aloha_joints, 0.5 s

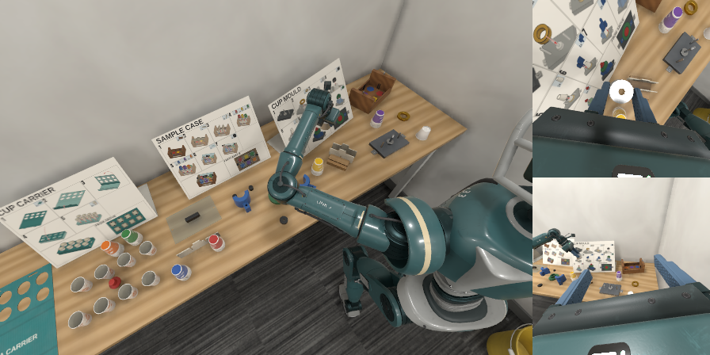R joints 26 53 48 129 -77 87 -8, 342 -333 461, 79 60 -11, 61 -77 19, 110. L joints 79 59 -64 93 -92 79 -5, 555 285 219, 37 -29 -88, -62 -79 0, 40. Torso joints 365. Base. Camera -109 512 936, 52 3 -85, -8 -99 -8
[1.383, 1.025, -1.116, 1.632, -1.608, 1.375, -0.093, 0.36, 0.451, 0.918, 0.839, 2.250, -1.349, 1.511, -0.134, 1.00, 0.365, 0.000, 0.000, 0.000]

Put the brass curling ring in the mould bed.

[1.383, 1.025, -1.116, 1.632, -1.608, 1.375, -0.093, 0.01, 0.531, 0.874, 0.644, 2.150, -1.440, 1.482, -0.043, 1.00, 0.365, 0.000, 0.000, 0.000]
